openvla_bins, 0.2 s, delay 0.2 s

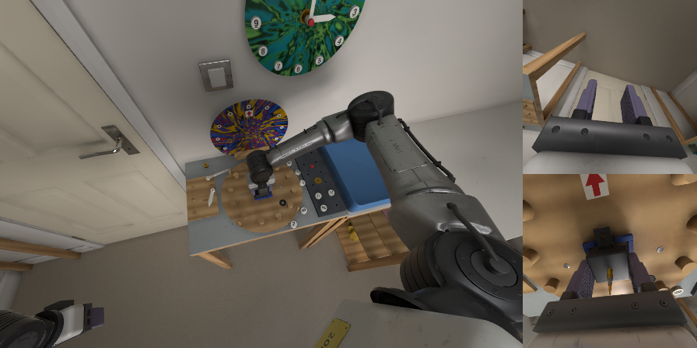R -1 53 735, 3 46 89, 97 -23 8, 55. L -418 356 453, 0 50 86, -92 34 -20, 40. Base. Head -43 59. Camera 693, 0 -51 -86

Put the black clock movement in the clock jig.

128 129 130 126 128 128 121 128 128 128 128 128 128 109 128 128 128 128 128
